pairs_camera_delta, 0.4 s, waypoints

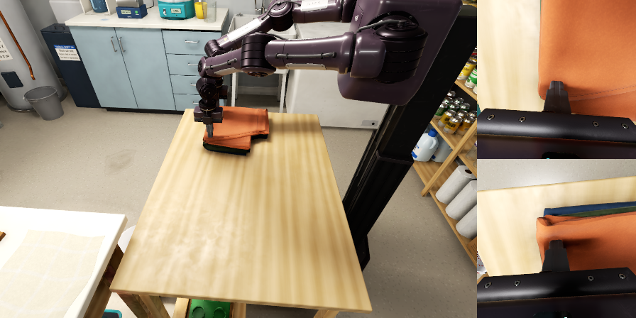R -104 -232 1214, -1 73 68, 100 5 -4, 0. L -119 -106 1073, -1 74 67, 100 5 -5, 0. Base. Camera 1505, 1 -74 -68

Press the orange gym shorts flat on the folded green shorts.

R: position x=-1 y=-6 z=-6 rotation rx=-0.1 ry=+0.2 rz=-0.4 grip=+1 | L: position x=+0 y=-6 z=-4 rotation rx=+0.3 ry=+0.3 rz=-0.1 grip=+1 | base forward=+0 left=+0 turn_left=+0.0
